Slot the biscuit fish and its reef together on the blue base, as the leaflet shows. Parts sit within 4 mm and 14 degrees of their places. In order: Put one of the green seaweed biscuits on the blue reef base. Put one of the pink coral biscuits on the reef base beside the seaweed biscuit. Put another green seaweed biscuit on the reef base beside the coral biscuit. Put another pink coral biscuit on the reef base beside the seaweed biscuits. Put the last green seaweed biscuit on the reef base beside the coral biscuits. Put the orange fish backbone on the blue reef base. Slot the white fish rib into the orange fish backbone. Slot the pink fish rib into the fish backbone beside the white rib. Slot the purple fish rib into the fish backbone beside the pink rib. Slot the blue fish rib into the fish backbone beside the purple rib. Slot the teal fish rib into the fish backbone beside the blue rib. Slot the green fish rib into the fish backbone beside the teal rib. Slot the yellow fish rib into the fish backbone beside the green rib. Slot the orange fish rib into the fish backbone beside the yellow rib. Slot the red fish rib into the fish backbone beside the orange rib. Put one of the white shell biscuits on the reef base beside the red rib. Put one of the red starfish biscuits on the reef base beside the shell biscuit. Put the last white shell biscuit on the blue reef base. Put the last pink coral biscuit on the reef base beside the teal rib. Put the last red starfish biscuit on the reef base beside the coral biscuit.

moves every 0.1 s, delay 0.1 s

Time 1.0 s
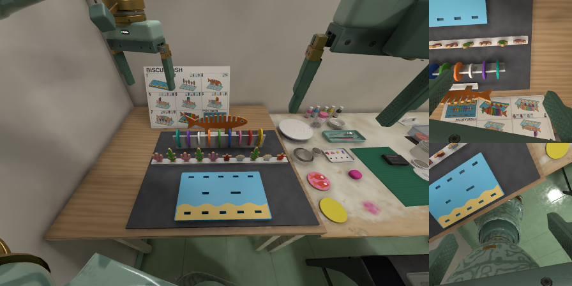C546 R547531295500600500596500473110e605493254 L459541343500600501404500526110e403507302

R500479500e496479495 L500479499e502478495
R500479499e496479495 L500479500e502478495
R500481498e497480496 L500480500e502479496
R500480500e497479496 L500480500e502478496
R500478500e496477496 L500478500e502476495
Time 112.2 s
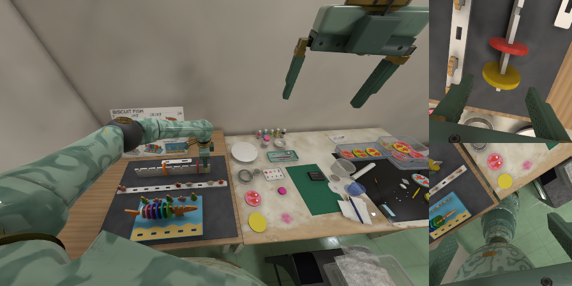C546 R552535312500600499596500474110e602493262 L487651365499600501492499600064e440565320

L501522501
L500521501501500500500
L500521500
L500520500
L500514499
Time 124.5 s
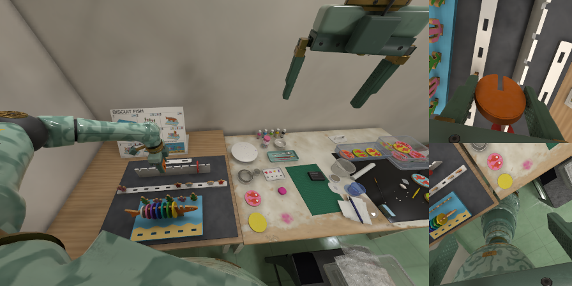C546 R552535312500600499596500474110e602493262 L440642348499600502492498600054e394551306

L525489455499500499500
L525489455
L525489455
L525489456
L524492456
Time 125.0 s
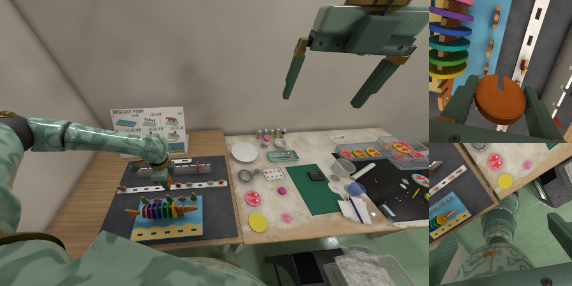C546 R552535312500600499596500474110e602493262 L453636324500600502492498600054e392549304

L522497459
L517507470e514508510
L510514482e512508508
L504511492
L501504497
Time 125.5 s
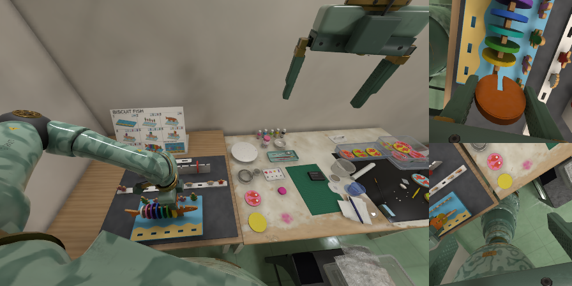C546 R552535312500600499596500474110e602493262 L464637306500600501492499600054e398552309

hold
hold
L501501500
L501503499501501499500
L501506499
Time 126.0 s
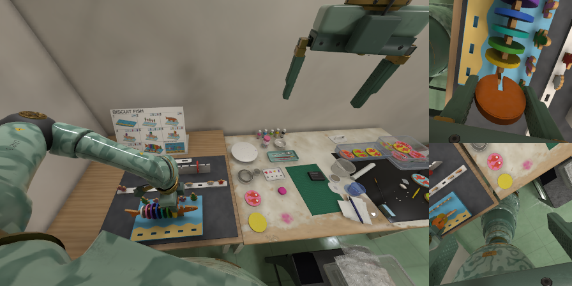C546 R552535312500600499596500474110e602493262 L464638306500600501492499600054e399553309

L500509499500500500500
L500513500
L500516500
L500517500
L500517499
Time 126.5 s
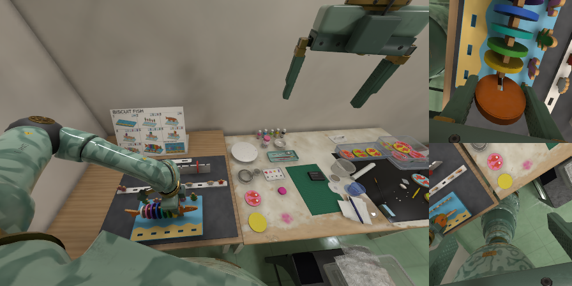C546 R552535312500600499596500474110e602493262 L464644306500600502492498600054e400557309

L500517500
L500517500
L500517500
L500516500
L500513499
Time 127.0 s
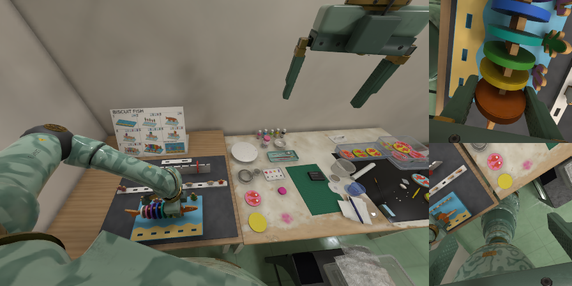C546 R552535312500600499596500474110e602493262 L464654306500600502492498600054e403562309

L500509499
L500506500
L500503500
hold
hold
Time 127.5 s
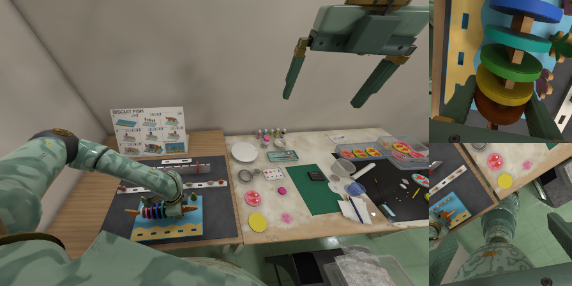C546 R552535312500600499596500474110e602493262 L464659306500600502493498600054e404565309

hold
L500499500
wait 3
L500500500500500500507
hold
hold
